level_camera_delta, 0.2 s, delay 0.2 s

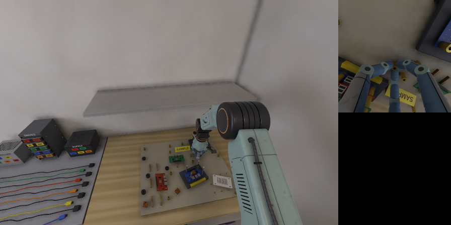R 184 702 542, 0 100 1, -97 0 -24, 10, tips 0 -12 147, 11 6 147, -12 7 147. Base. Camera 734, 0 56 83, 100 0 0

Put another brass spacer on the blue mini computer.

R500494499500500500490t500505497i494497496m507496496 B500500500
